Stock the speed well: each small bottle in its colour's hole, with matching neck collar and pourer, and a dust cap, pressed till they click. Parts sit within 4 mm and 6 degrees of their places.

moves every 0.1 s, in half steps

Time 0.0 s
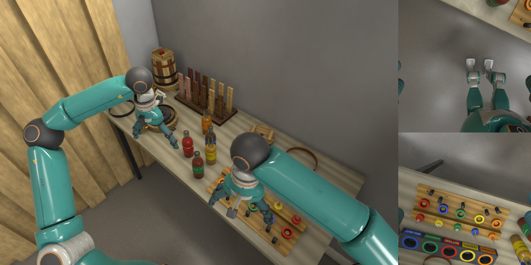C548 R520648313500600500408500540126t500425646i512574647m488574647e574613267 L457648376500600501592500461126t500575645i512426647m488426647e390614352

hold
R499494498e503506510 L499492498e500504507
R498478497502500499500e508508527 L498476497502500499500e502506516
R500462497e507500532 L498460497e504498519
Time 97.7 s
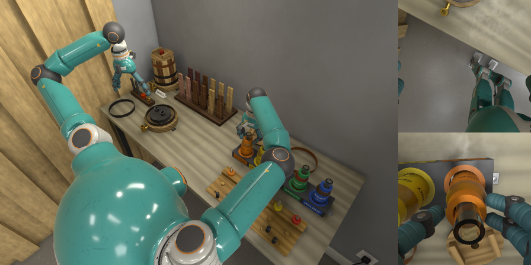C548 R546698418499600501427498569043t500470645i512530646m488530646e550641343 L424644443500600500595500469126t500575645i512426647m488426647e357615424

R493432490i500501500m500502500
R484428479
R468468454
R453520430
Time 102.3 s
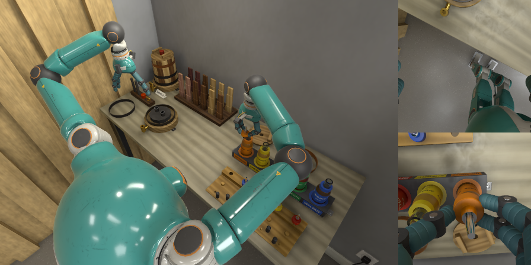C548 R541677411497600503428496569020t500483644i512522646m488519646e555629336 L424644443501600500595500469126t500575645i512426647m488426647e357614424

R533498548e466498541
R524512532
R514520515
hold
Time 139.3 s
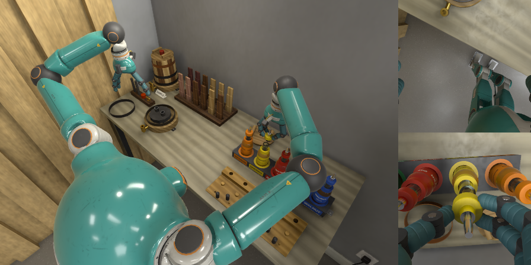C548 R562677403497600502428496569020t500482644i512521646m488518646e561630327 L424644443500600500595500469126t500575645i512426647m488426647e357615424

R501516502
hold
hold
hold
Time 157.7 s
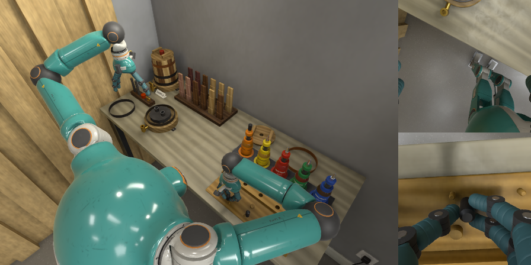C548 R520724362500600500428500569008t500486646i512513647m488510647e570654307 L424644443501600500595500469126t500575645i512426647m488426647e357614424

Rt500503499i500497499m500499499
Rt500508498i500495499m500499499
Rt500508497m500499499
Rt500507497i500494498m500496498
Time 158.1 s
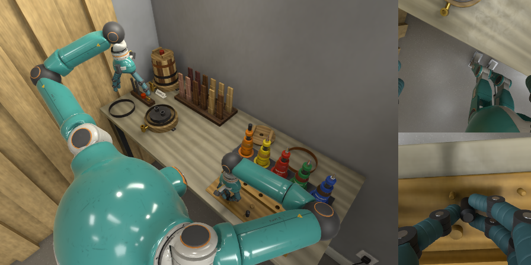C548 R520724362500600500428500569005t500489645i512512647m488511647e570654307 L424644443500600500595500469126t500575645i512426647m488426647e357614424

R500498500m500495498
R500480500i500493498
R501460502
R511436512
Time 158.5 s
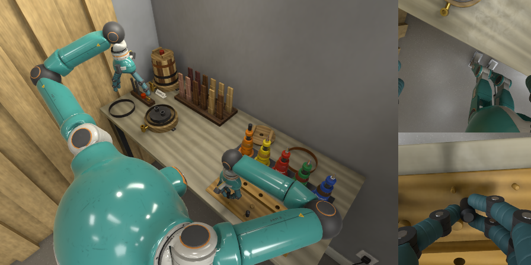C548 R520718362500600500428500569005t500489645i512512647m488510646e570651307 L424644443500600500595500469126t500575645i512426647m488426647e357614424

R524418522
R536410535
R545410544501500502500
R553412550
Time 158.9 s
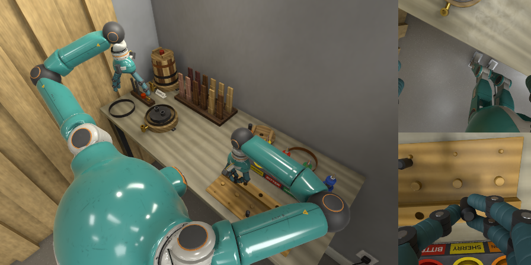C548 R529699370499600501428499569003t500489645i512511647m488508646e571641307 L424644443501600500595500469126t500575645i512426647m488426647e357614424

R555416554501500502500
R558420557i500493497m500499500
R560422557501500502500e488460524
R562424559
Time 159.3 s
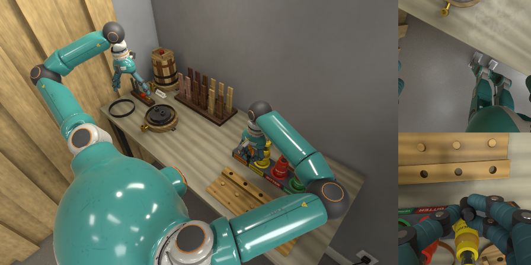C548 R542682382498600501428497569003t500489645i512511647m488508646e569632311 L424644443500600500595500469126t500575645i512426647m488426647e357614424

R563426560503500500500
R565432564t500506498
R566438565503500500500
R564456562i500492497m500498499
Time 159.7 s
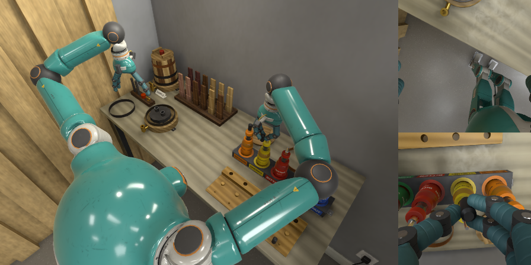C548 R555668396497600503428496569003t500489645i512511647m488508646e564626320 L424644443500600500595500469126t500575645i512426647m488426647e357614424

R558474554t500507497i500491496m500497499
R538500534t500508497
R518518517
R506518505t500506498i500492497m500499500
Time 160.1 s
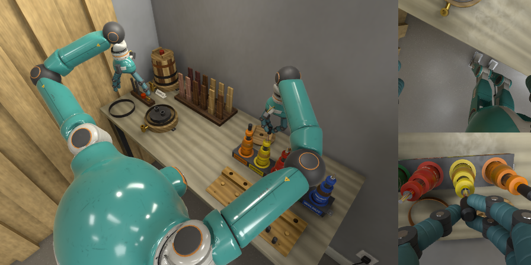C548 R562668403497600503428496569003t500489645i512511647m488508646e560626328 L424644443500600500595500469126t500575645i512426647m488426647e357614424

Rt500505498i500493497
hold
Rm500499499
R500502500
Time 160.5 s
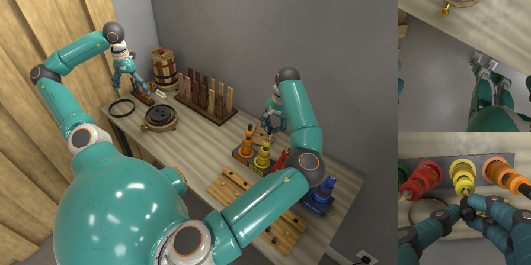C548 R562669403497600503428496569003t500489645i512511647m488508646e560626328 L424644443501600500595500469126t500575645i512426647m488426647e357614424

R500508500501500502500
R500514500500500503500
R500516500500500503500
R500516500
